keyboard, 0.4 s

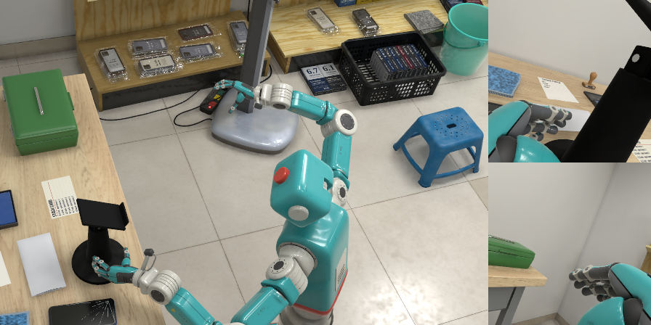R 112 1431 1454, -74 64 -18, -61 -54 58, 63, tips 10 -8 81, 14 70 82, 3 70 83, -8 70 80, -19 69 68. L -141 1465 939, -42 24 87, 90 0 44, 63, tips 10 7 81, 14 -67 83, 3 -69 83, -8 -69 80, -18 -67 69. Camera 2433, 9 76 65, 99 -12 0

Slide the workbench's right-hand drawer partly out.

L> d32 r1 w26 k4 q6 l1 x24 thumb 0 -8 1 index 0 7 0 middle 0 8 0 ring 0 8 0 little 0 7 2
